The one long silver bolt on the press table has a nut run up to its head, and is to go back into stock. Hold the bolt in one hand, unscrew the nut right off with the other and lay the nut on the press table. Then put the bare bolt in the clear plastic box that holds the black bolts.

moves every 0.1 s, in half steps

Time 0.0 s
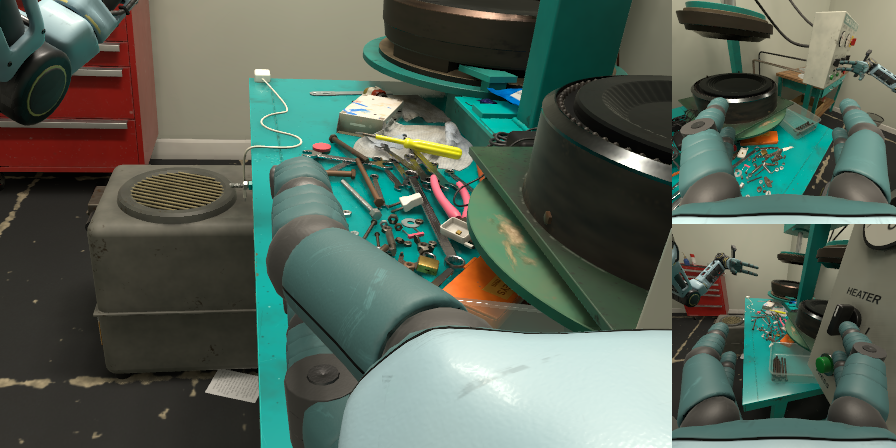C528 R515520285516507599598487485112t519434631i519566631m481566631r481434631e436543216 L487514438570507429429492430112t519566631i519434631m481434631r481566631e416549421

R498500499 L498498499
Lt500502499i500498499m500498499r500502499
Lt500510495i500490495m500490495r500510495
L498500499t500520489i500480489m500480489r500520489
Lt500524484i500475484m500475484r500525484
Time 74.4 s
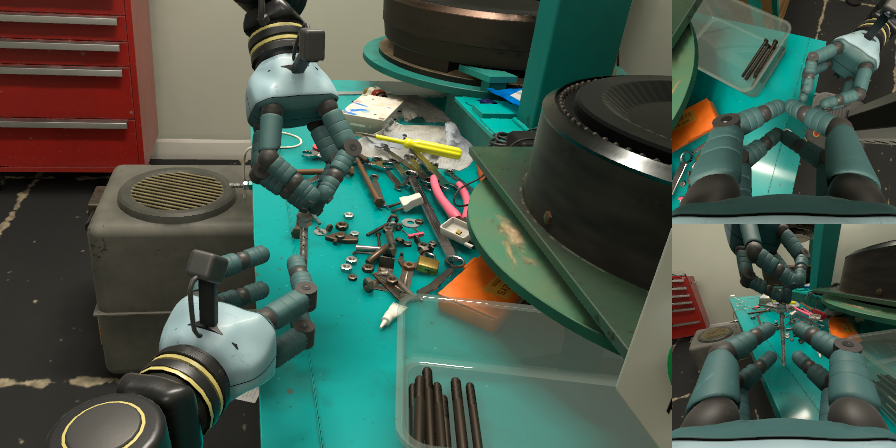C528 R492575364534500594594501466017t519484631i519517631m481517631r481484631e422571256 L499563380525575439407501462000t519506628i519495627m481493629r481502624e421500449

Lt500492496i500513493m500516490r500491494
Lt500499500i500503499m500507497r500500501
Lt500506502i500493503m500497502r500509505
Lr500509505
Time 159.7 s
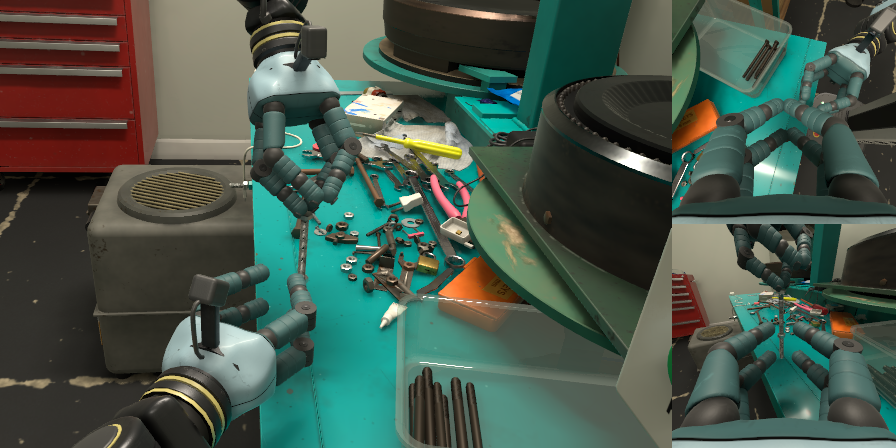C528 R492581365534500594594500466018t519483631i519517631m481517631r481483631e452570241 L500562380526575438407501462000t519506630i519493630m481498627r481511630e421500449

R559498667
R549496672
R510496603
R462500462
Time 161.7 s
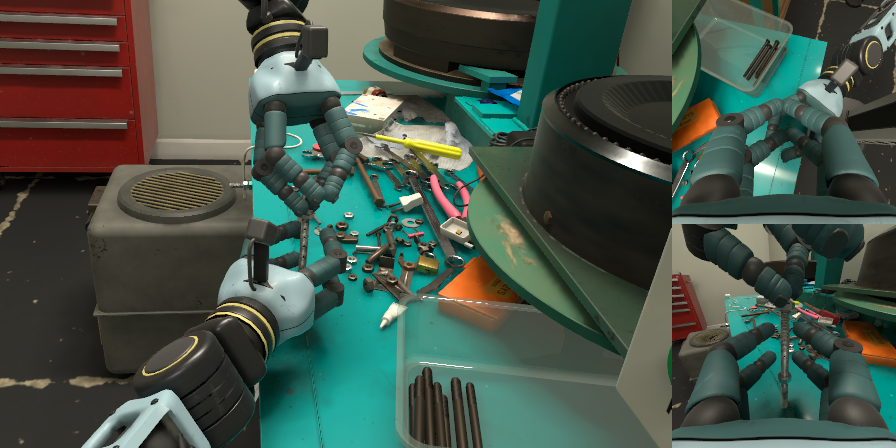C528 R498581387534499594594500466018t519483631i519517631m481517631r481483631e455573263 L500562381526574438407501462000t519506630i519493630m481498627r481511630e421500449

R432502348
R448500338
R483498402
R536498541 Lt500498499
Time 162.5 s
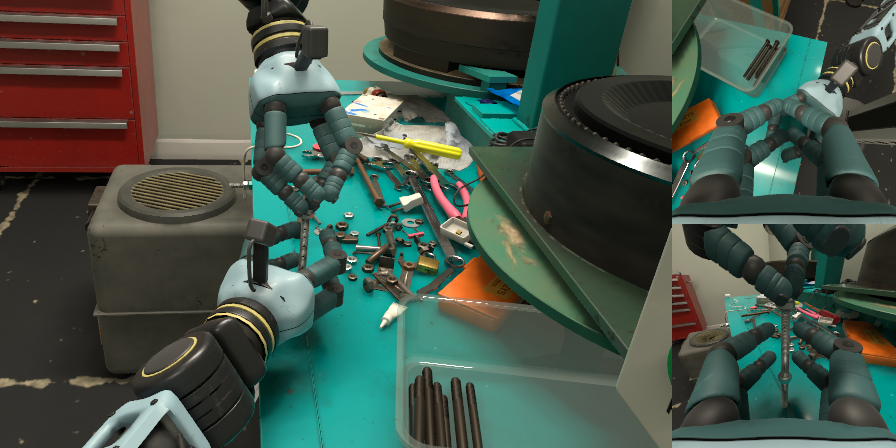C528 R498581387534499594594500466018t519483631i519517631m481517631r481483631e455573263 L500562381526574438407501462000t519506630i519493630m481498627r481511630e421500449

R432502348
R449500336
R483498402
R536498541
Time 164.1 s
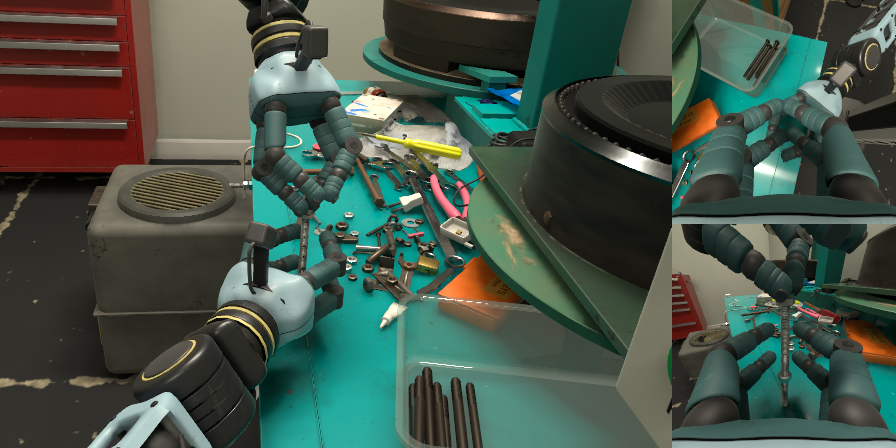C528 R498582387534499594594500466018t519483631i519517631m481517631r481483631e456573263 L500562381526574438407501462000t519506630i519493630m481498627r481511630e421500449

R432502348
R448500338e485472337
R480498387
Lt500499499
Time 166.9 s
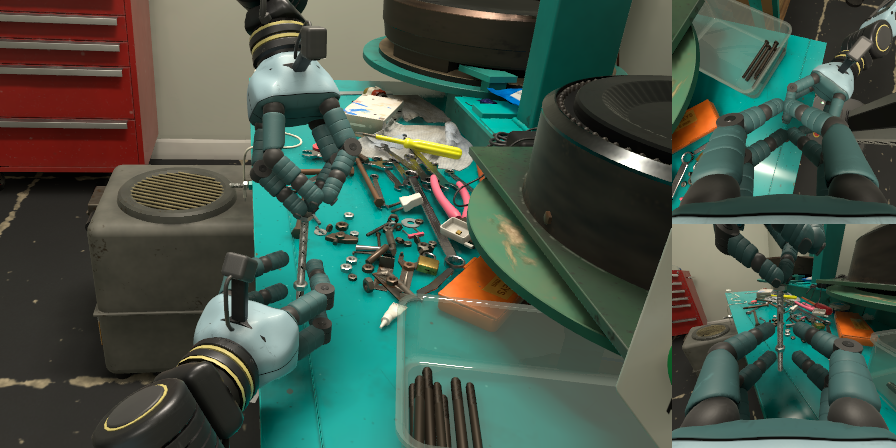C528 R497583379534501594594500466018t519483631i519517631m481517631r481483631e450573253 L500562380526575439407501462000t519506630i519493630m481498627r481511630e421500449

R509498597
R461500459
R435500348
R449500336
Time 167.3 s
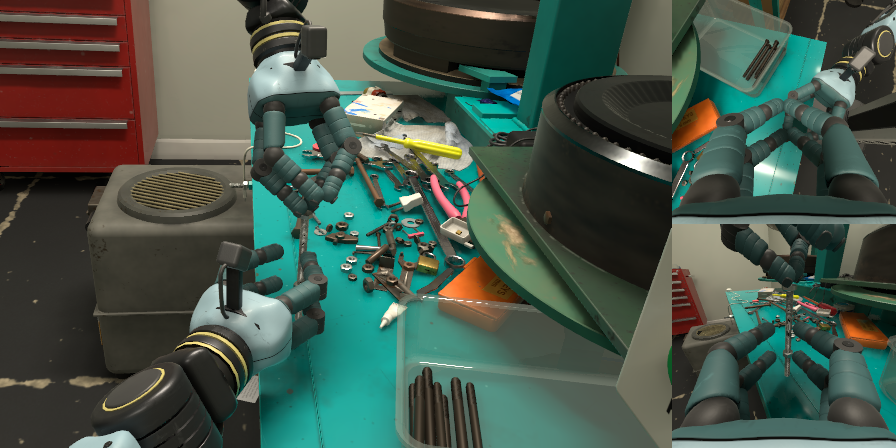C528 R493583374534502594594500466018t519483631i519517631m481517631r481483631e447574256 L499562380526574438407501462000t519506630i519493630m481498627r481511630e421500449

R483498402
R536498541
R567500650
R548498661
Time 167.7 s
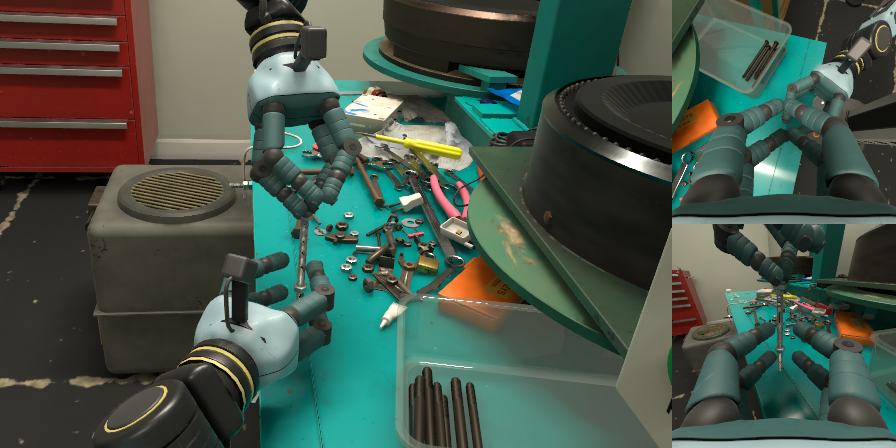C528 R498583379534501594594500466018t519483631i519517631m481517631r481483631e451573252 L500562380526575439407501462000t519506630i519493630m481498627r481511630e421500449

R509498597
R460502458
R432502348
R449500336
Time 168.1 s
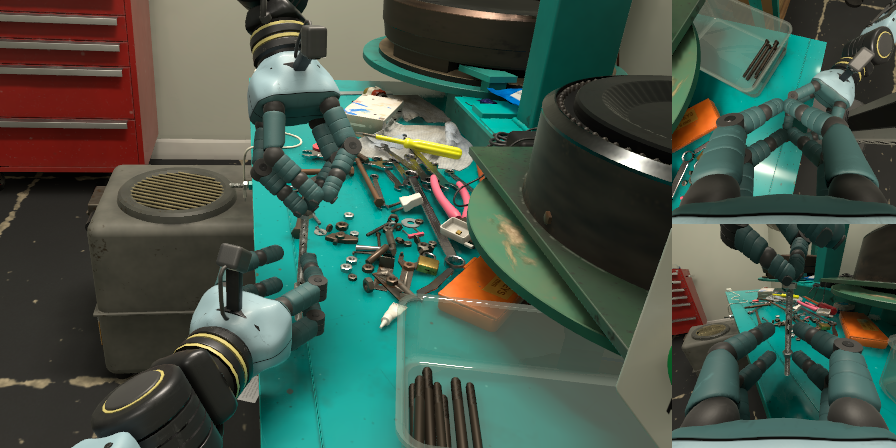C528 R493583374534502594594500466018t519483631i519517631m481517631r481483631e448574256 L499562380526574438407501462000t519506630i519493630m481498627r481511630e421500449

R483498402 Lt500498499
R536498541
R565500649
R551498661
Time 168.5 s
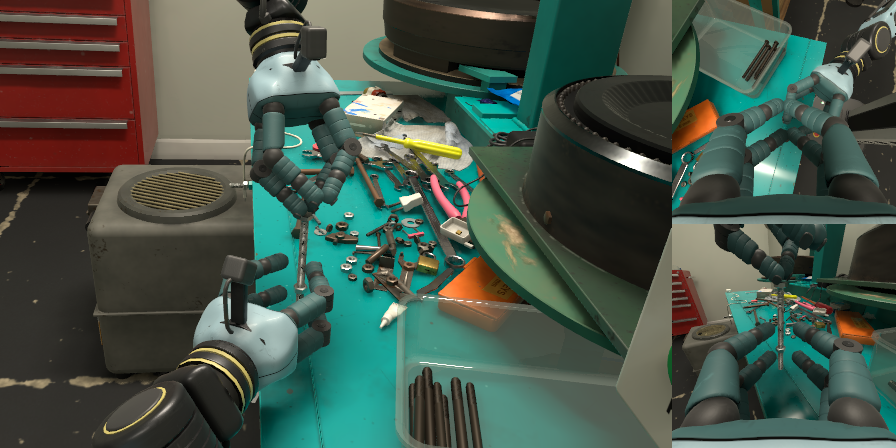C528 R496583375534502594594500466018t519483631i519517631m481517631r481483631e452573252 L500562380526575439407501462000t519506630i519493630m481498627r481511630e421500449

R509498597
R462500457
R432502348
R449500336
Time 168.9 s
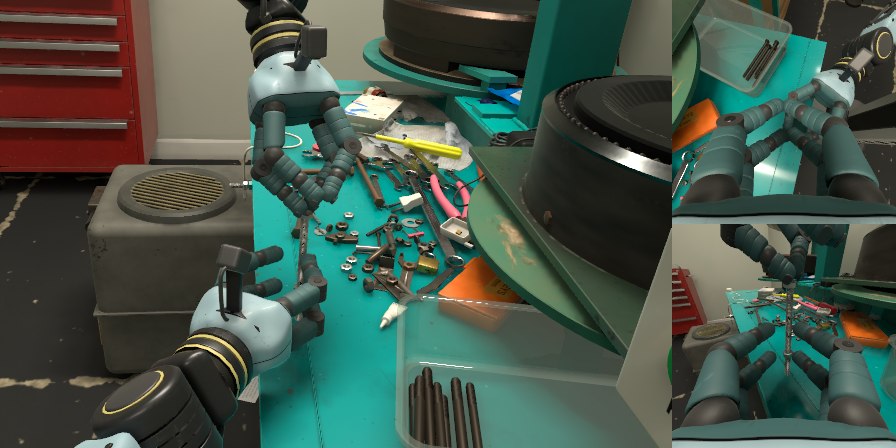C528 R493584374534502594594500466018t519483631i519517631m481517631r481483631e448574256 L499562380526574438407501462000t519506630i519493630m481498627r481511630e421500449

R485498404
R536498541
R565500649
R549498660
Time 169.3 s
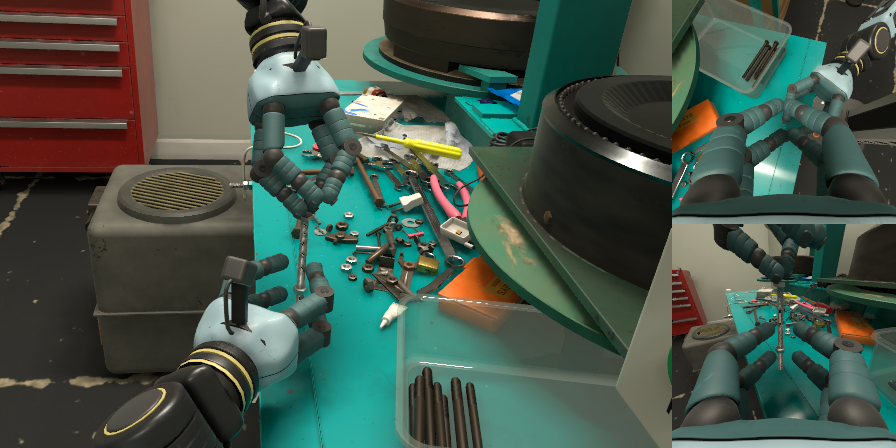C528 R497584379534501594594500466018t519483631i519517631m481517631r481483631e452573252 L500562380526575439407501462000t519506630i519493630m481498627r481511630e421500449

R509498597
R462502457
R433502347
R449500336
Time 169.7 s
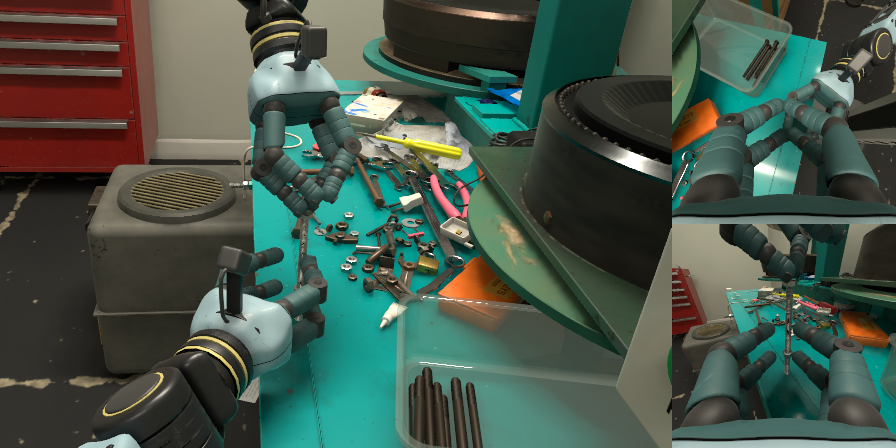C528 R493584374534502594594500466018t519483631i519517631m481517631r481483631e449574255 L499562380526574438407501462000t519506630i519493630m481498627r481511630e421500449

R479496389
R501496450
R508500483
R504500495
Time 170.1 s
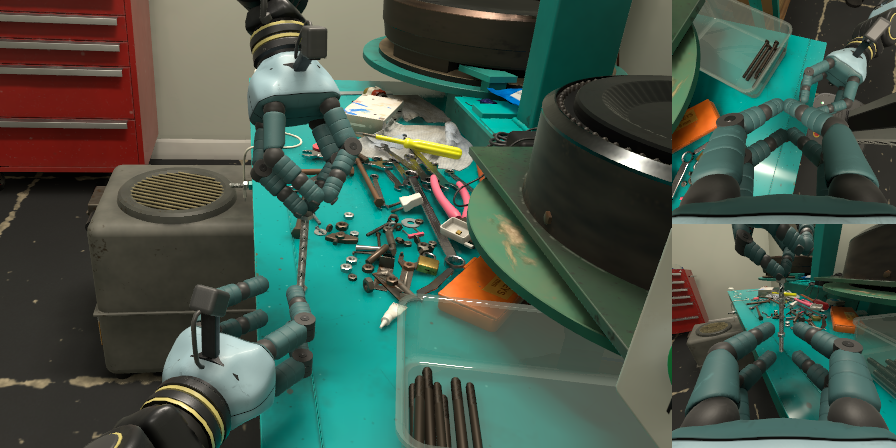C528 R492584365534502594594500466018t519483631i519517631m481517631r481483631e451570241 L500562380526574438407501462000t519506630i519493630m481498627r481511630e421500449

hold
hold
hold
hold
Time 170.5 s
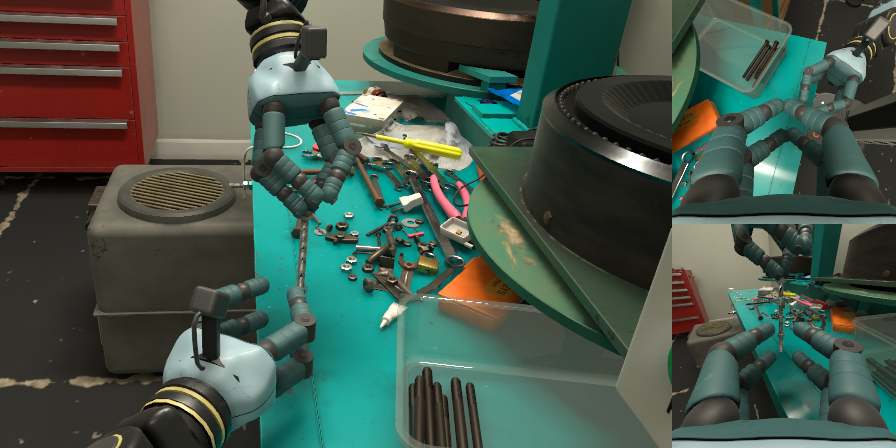C528 R492584365534502594594500466018t519483631i519517631m481517631r481483631e452570241 L500562380526575438407501462000t519506630i519493630m481498627r481511630e421500449

R528498581494498501500
R556500657490500503500
R551500674491500505500
R519504620
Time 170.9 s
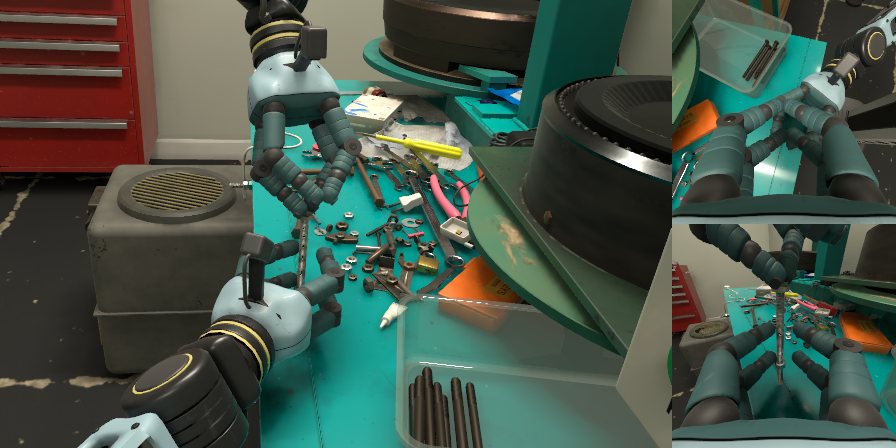C528 R498583382534504594594499466018t519483631i519517631m481517631r481483631e447575261 L500562380526575439407501462000t519506630i519493630m481498627r481511630e421500449

R471504495495500503500
R434502368
R441500330
R470498374
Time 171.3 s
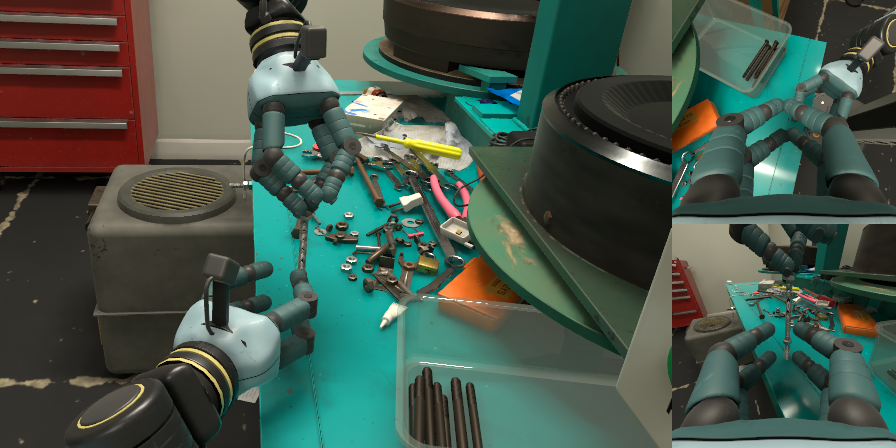C528 R491584370534508594594499466018t519483631i519517631m481517631r481483631e438574254 L499562380526575439407501462000t519506630i519493630m481498627r481511630e421500449

R522498502
R563500630
R557500669
R523498628
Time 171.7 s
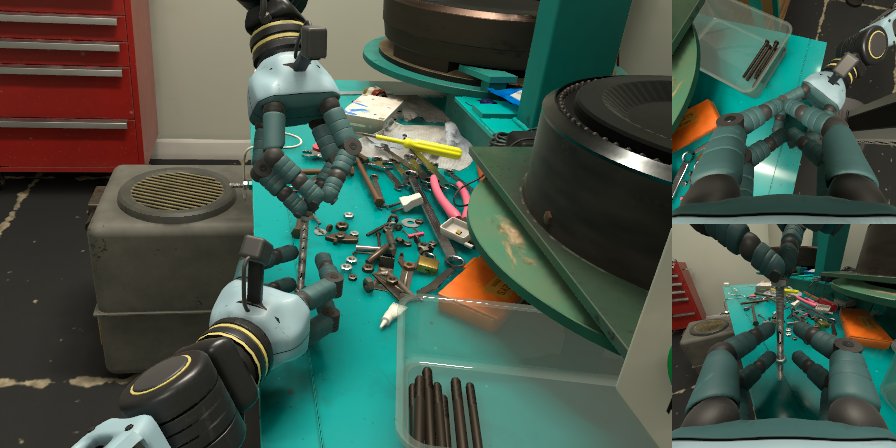C528 R499584384533507594594500466018t519483631i519517631m481517631r481483632e444575262 L500562380526574438407501462000t519506630i519493630m481498627r481511630e421500449

R474500500
R437500370
R440500332
R470498374
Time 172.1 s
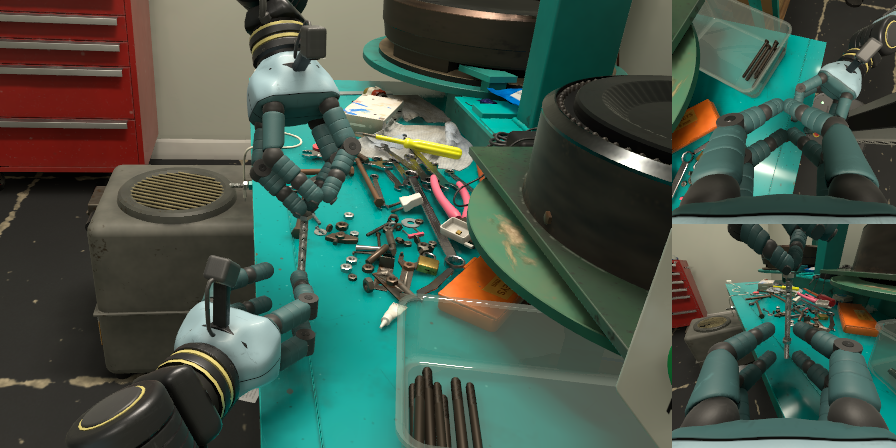C528 R491585370534508594594500466018t519483631i519517631m481517631r481483631e438574254 L499562380526575439407501462000t519506630i519493630m481498627r481511630e421500449

R520498501
R563500630
R559500667
R524498627
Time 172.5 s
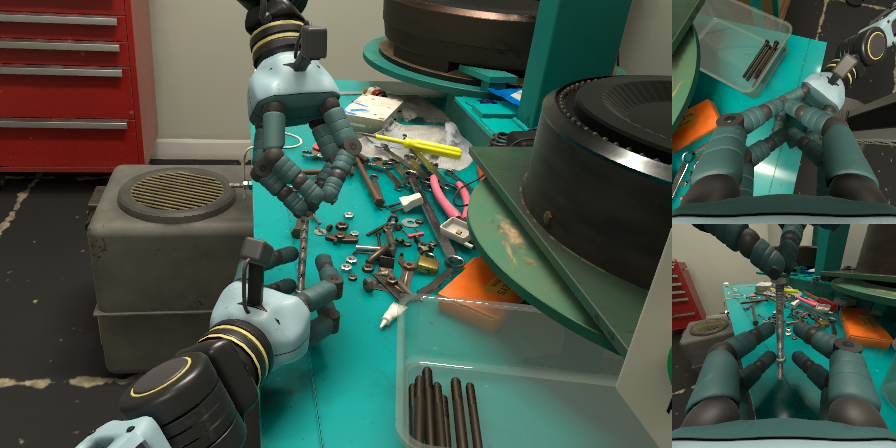C528 R499585384534507594594500466018t519483631i519517631m481517631r481483632e445575262 L500562380526574438407501462000t519506630i519493630m481498627r481511630e421500449

R474500500
R436500369
R440500332
R470498374
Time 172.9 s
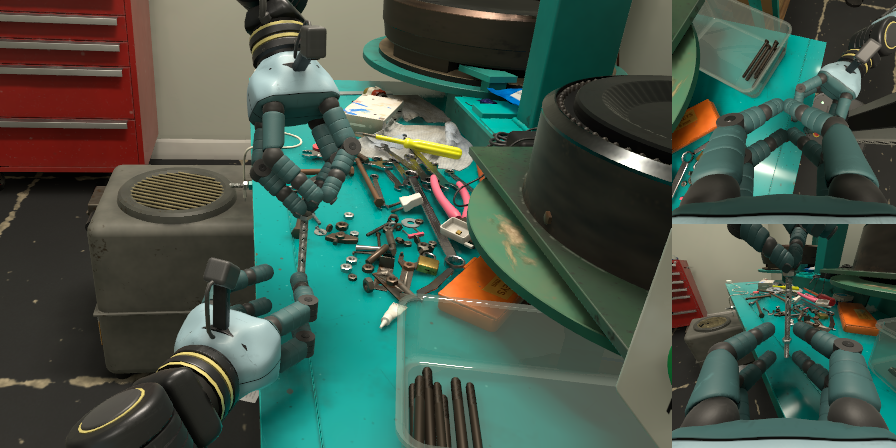C528 R491585370534508594594499466018t519483631i519517631m481517631r481483631e439574253 L499562380526575439407501462000t519506630i519493630m481498627r481511630e421500449

R522498502
R563500630
R557500666
R523498628
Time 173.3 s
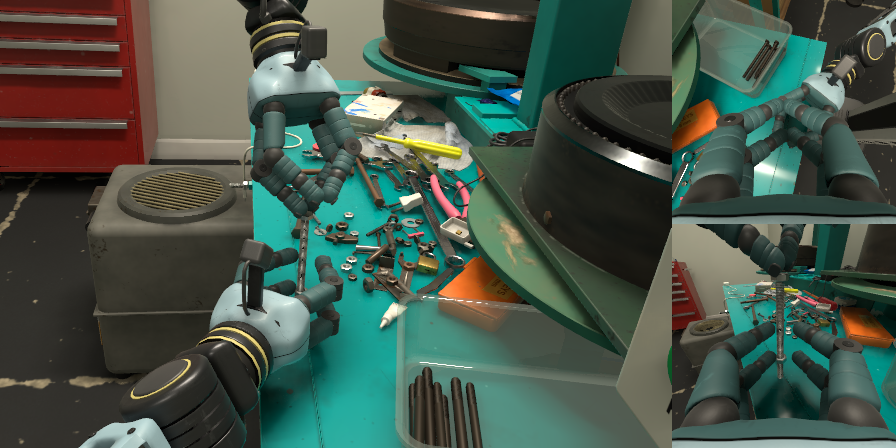C528 R498585381534507594594500466018t519483631i519517631m481517631r481483632e446575261 L500562380526575438407501462000t519506630i519493630m481498627r481511630e421500449

R474498500
R437500370
R440500332
R470498374
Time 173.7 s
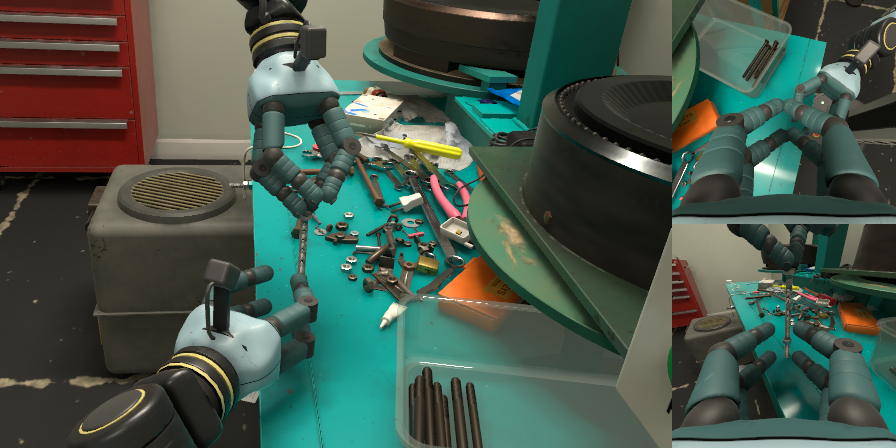C528 R491585370534508594594499466018t519483631i519517631m481517631r481483631e440574253 L499562380526575438407501462000t519506630i519493630m481498627r481511630e421500449

R520498501
R563502630
R557500666
R524498627
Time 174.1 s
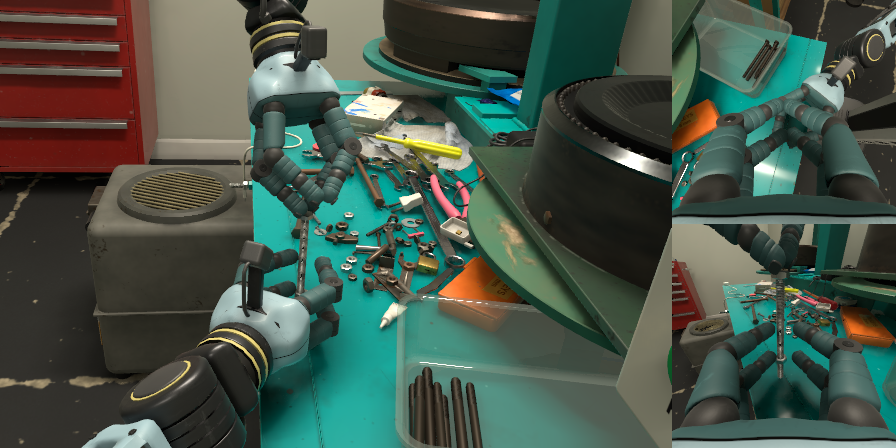C528 R498586381534507594594500466018t519483631i519517631m481517631r481483632e446575261 L500562380526575439407501462000t519506630i519493630m481498627r481511630e421500449

R474498500
R437500370
R441500330
R470498374
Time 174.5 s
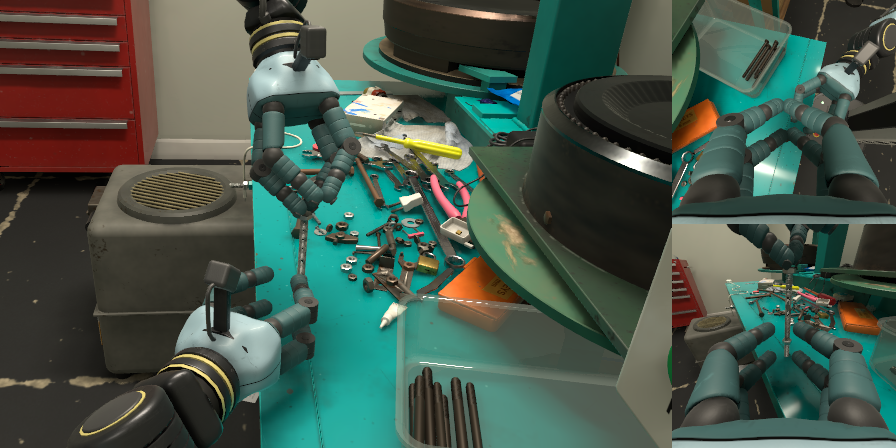C528 R491586370534508594594499466018t519483631i519517631m481517631r481483631e441574253 L499562380526575438407501462000t519506630i519493630m481498627r481511630e421500449

R520498501
R563500630
R557500666
R524498627
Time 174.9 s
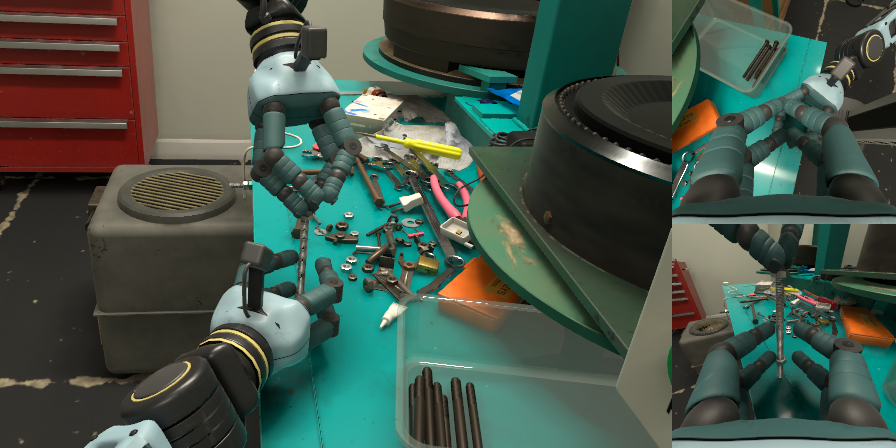C528 R499586384534507594594500466018t519483631i519517631m481517631r481483632e447575261 L500562380526574438407501462000t519506630i519493630m481498627r481511630e421500449

R474500500
R436502369
R440500332
R468498370
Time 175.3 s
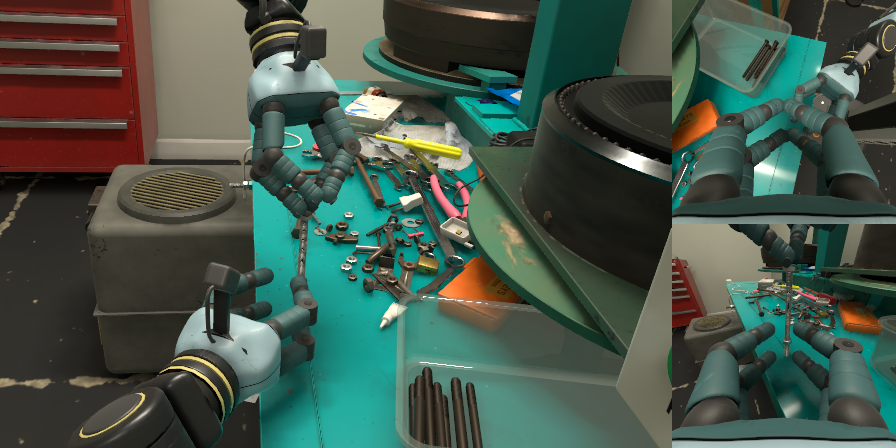C528 R491586370534508594594499466018t519483631i519517631m481517631r481483631e441574253 L499562380526575438407501462000t519506630i519493630m481498627r481511630e421500449

R497498436
R509500476
hold
hold
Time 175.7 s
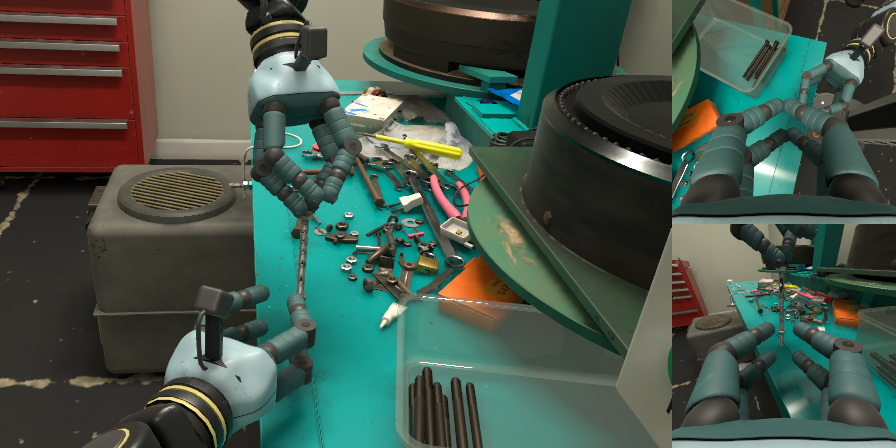C528 R492586365533507594594500466018t519483631i519517631m481517631r481483631e444572244 L500562380526574438407501462000t519506630i519493630m481498627r481511630e421500449

hold
hold
R529498579496500502500e470522604
R556496657489500504500e471526700
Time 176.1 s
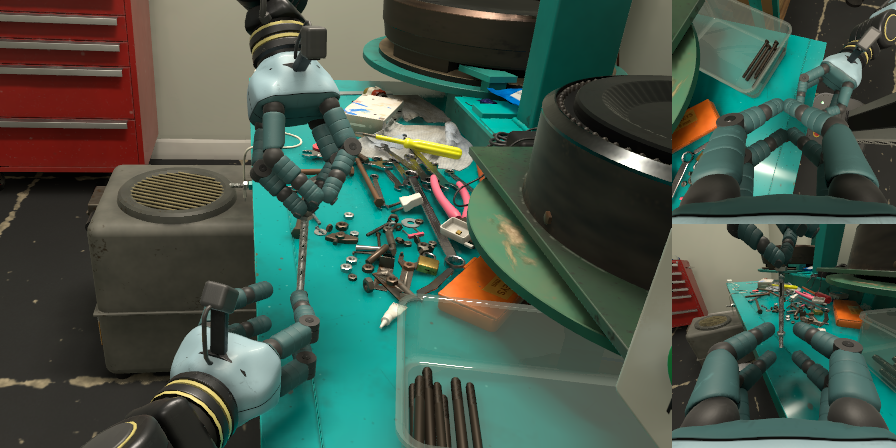C528 R494586370533508594594499467018t519483631i519517631m481517631r481483631e444572246 L500562380526575439407501462000t519506630i519493630m481498627r481511630e421500449

R552496675e470516714
R520500623e471500648
R473502496e446498513
R437502368e429492377
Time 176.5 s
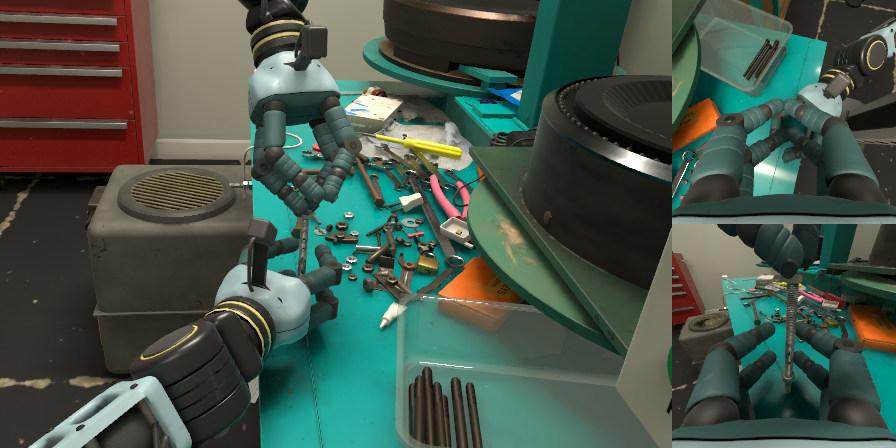C528 R498586388533512594594500467018t519483631i519517631m481517631r481483631e440574270 L500562381526574438407501462000t519506630i519493630m481498627r481511630e421500449

R441500330e449486334
R470498374e485486371
R520498501500500500500e523502500
R564502628
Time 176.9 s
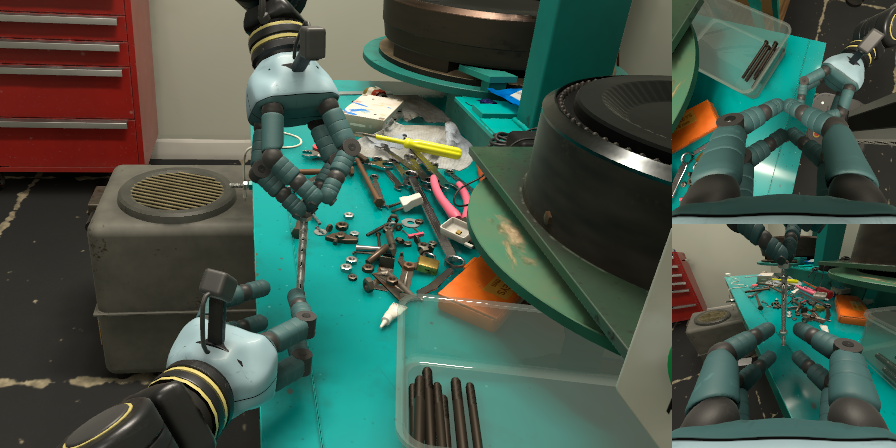C528 R492586367533512593594500466018t519483631i519517631m481517631r481483631e434573251 L499562379526575439407501462000t519506630i519493630m481498627r481511630e421500449

R559500667
R523498628
R473498502
R437500370
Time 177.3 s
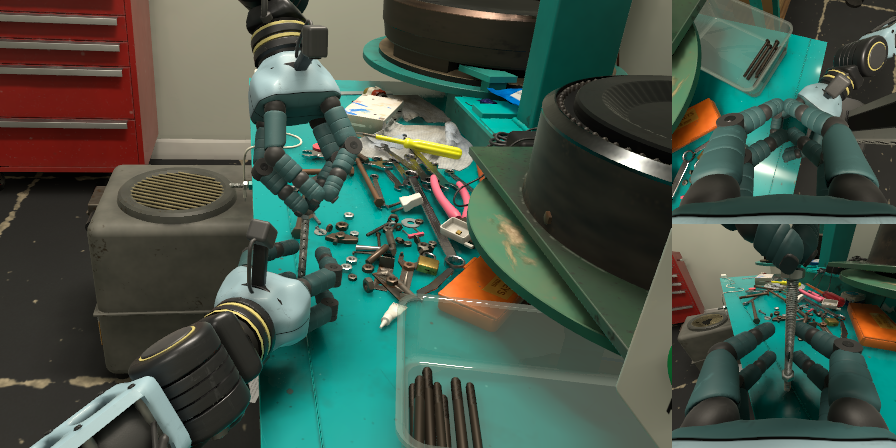C528 R497587385534513593594500466018t519483631i519517631m481517631r481483632e440574270 L500562381526574438407501462000t519506630i519493630m481498627r481511630e421500449

R441500330
R470498374
R520498501
R563502630
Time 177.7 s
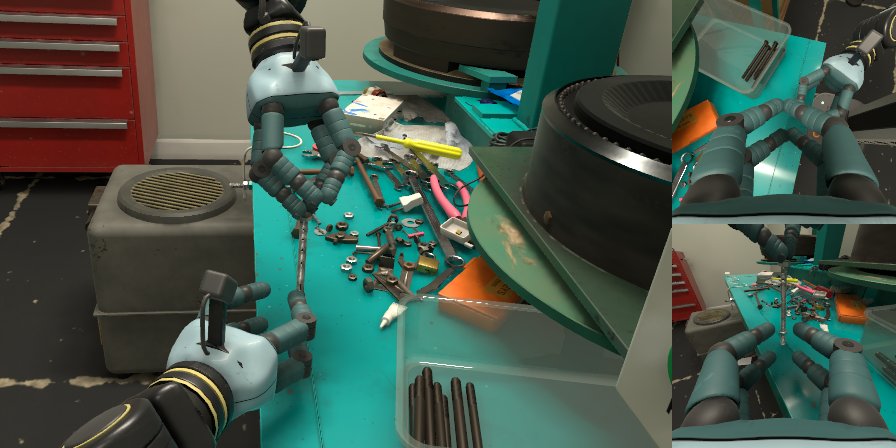C528 R493587370534513593594500466018t519483631i519517631m481517631r481483631e435573251 L499562379526575439407501462000t519506630i519493630m481498627r481511630e421500449

R559500667
R523498628
R473498502
R436500369
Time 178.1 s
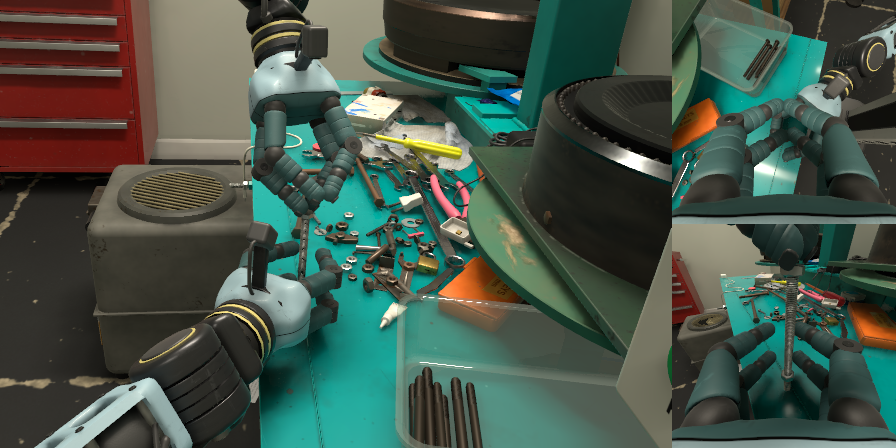C528 R498587388534513593594500466018t519483631i519517631m481517631r481483632e440574270 L500562381526574438407501462000t519506630i519493630m481498627r481511630e421500449

R440500332
R471498372
R520498501
R564500628
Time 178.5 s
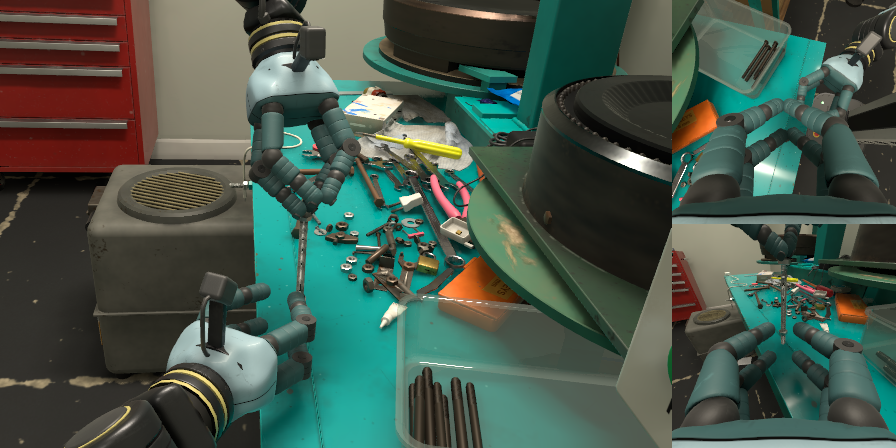C528 R492587367534513593594500466018t519483631i519517631m481517631r481483631e435573251 L499562379526575439407501462000t519506630i519493630m481498627r481511630e421500449

R559500667
R523498628
R473498502
R436500369
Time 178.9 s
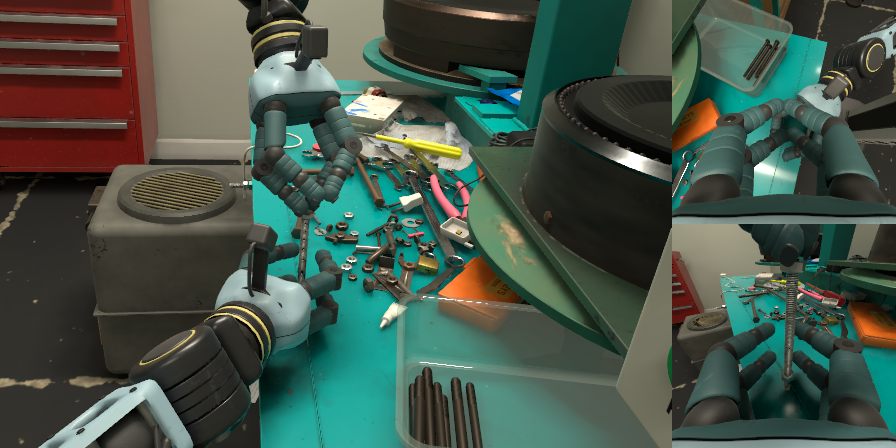C528 R497588385534513593594500466018t519483631i519517631m481517631r481483632e441574270 L500562381526574438407501462000t519506630i519493630m481498627r481511630e421500449

R440500332
R471498372
R521498499
R564502628
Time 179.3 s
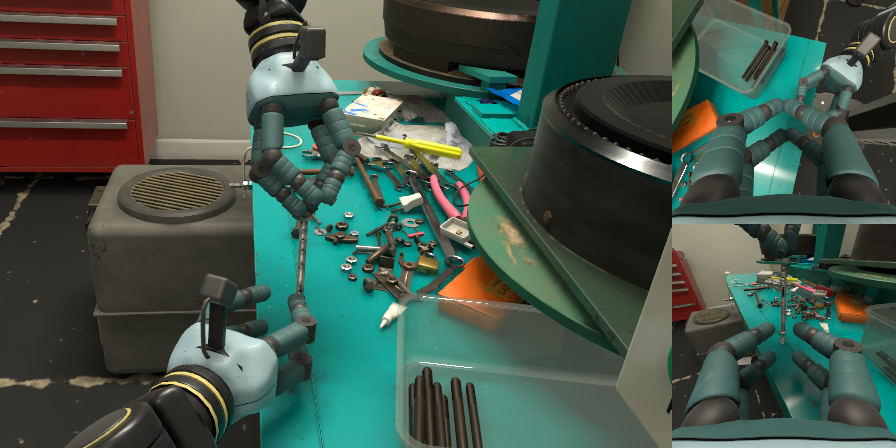C528 R492588367534513593594500466018t519483631i519517631m481517631r481483631e436573251 L499562379526575439407501462000t519506630i519493630m481498627r481511630e421500449

R557500666
R523498628
R473498502
R437500370
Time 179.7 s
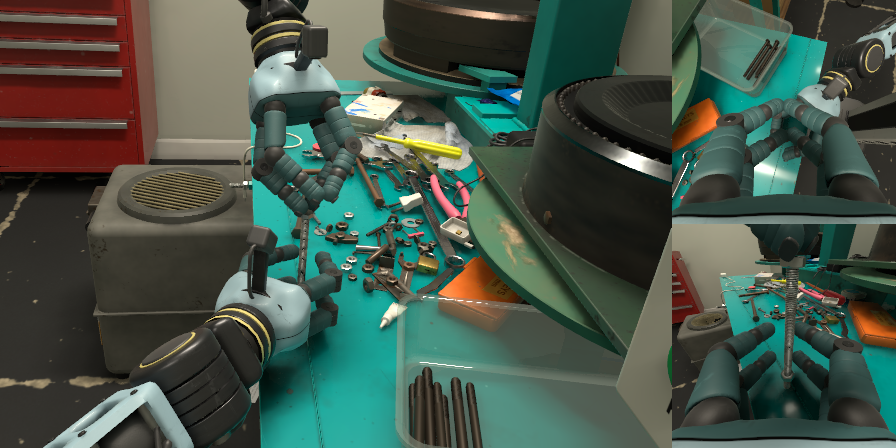C528 R497588385534513593594500466018t519483631i519517631m481517631r481483632e441575269 L500562381526574438407501462000t519506630i519493630m481498627r481511630e421500449

R440500332
R470498374
R520498501
R563502630
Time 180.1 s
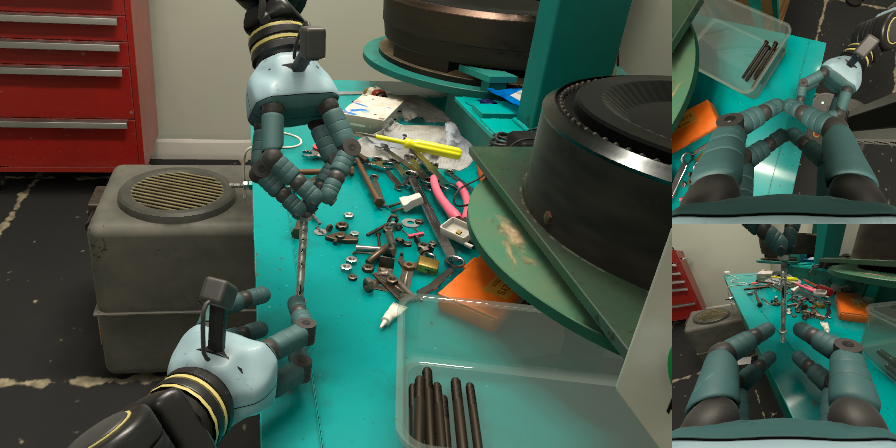C528 R493588370534513593594500466018t519483631i519517631m481517631r481483631e437573250 L499562380526575439407501462000t519506630i519493630m481498627r481511630e421500449

R557500666
R523498628
R474498500
R437500370
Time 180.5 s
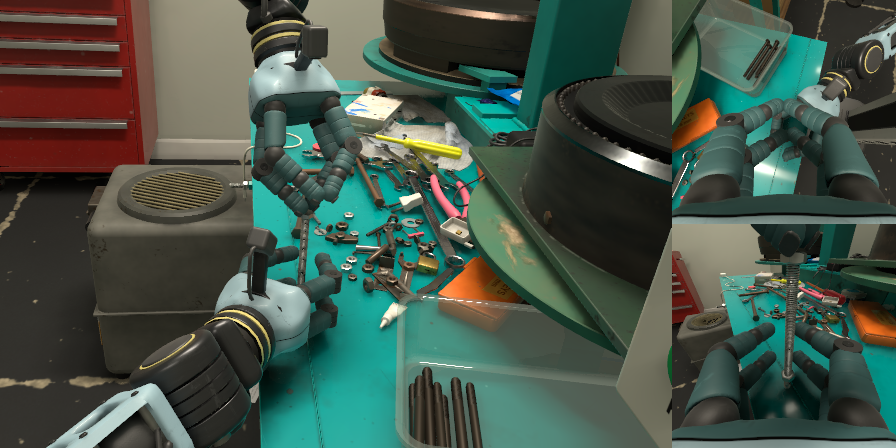C528 R497588385534513593594500466018t519483631i519517631m481517631r481483632e442575269 L500562381526574438407501462000t519506630i519493630m481498627r481511630e421500449

R441500330e447486335
R468498370
R496496435
R507500478
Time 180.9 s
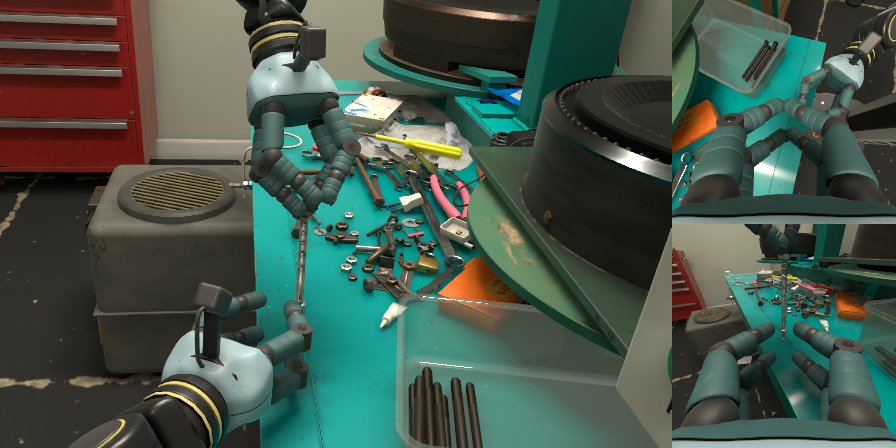C528 R491588366534513593594500466018t519483631i519517631m481517631r481483631e436573249 L499562380526575438407501462000t519506630i519493630m481498627r481511630e421500449

hold
R502500497
hold
hold
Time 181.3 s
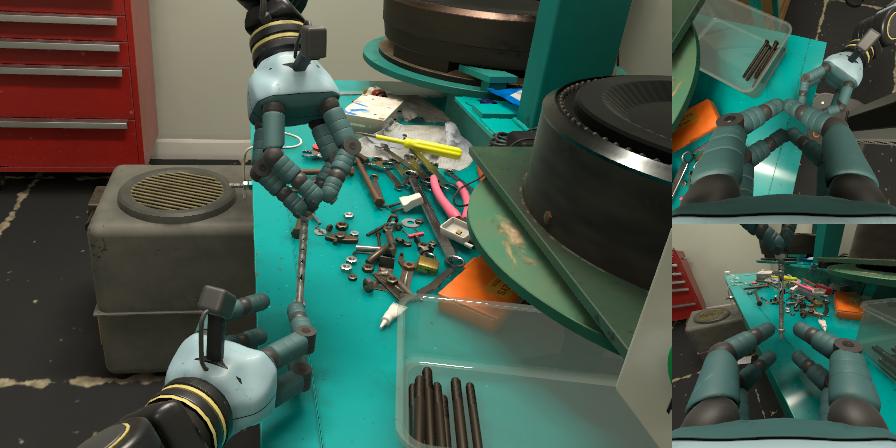C528 R492588365534513593594500466018t519483631i519517631m481517631r481483631e437573247 L499562380526574438407501462000t519506630i519493630m481498627r481511630e421500449

R533500590495500503500e504516608
R559500670488500506500e515512699
R548496677e510504700
R510498606e486494620
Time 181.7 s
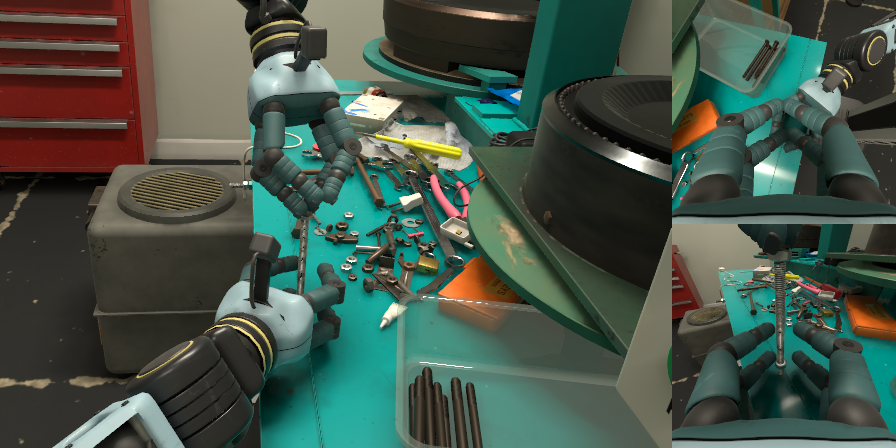C528 R499589386533517593594500466018t519483631i519517631m481517631r481483632e439575268 L500562380526574438407501462000t519506630i519493630m481498627r481511630e421500449

R462498462e447496473
R433500350e430492357
R449500336e452490342
R482498404e491492406
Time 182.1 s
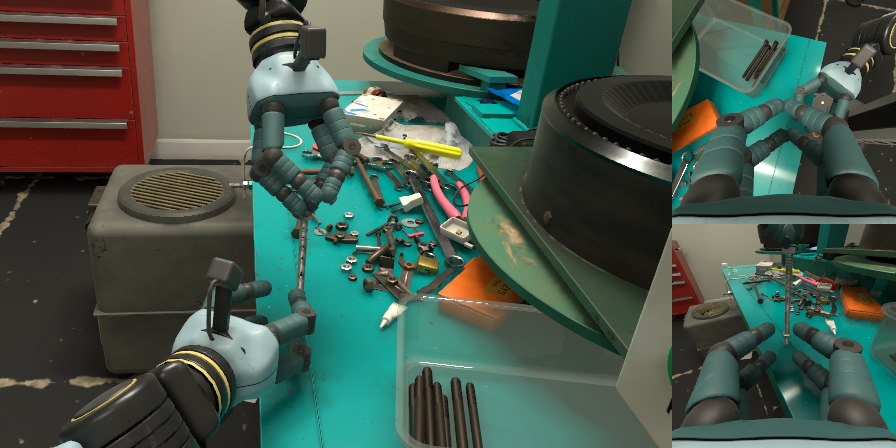C528 R491589369533519592594500466018t519483631i519517631m481517631r481483631e431574257 L499562380526575439407501462000t519506630i519493630m481498627r481511630e421500449

R536500541
R567502650
R551500661
R508496599
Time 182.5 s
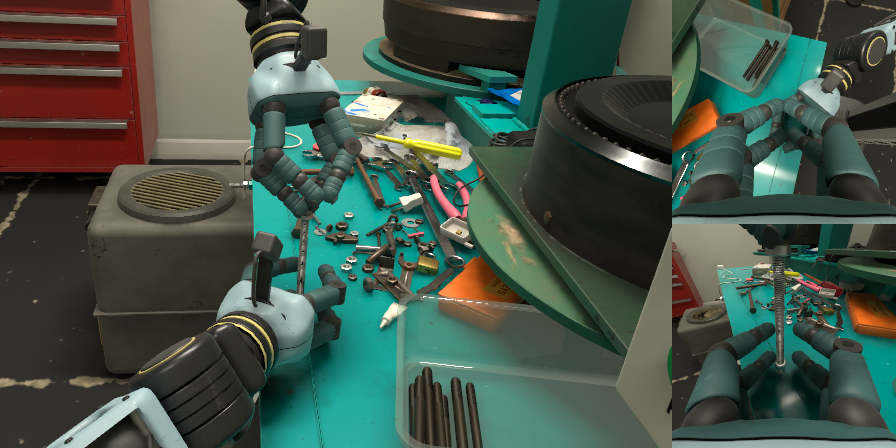C528 R499589386533518593594500466018t519483631i519517631m481517631r481483632e438574269 L500562381526574438407501462000t519506630i519493630m481498627r481511630e421500449

R460498458
R432498348
R448500338
R484498405
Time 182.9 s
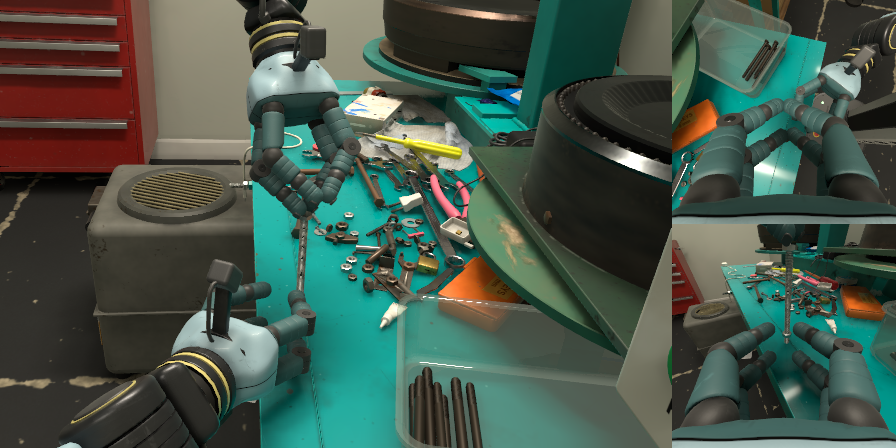C528 R491589369533519592594500466018t519483631i519517631m481517631r481483631e431574257 L499562380526575439407501462000t519506630i519493630m481498627r481511630e421500449

R536500541
R567502650
R551500661
R508496599
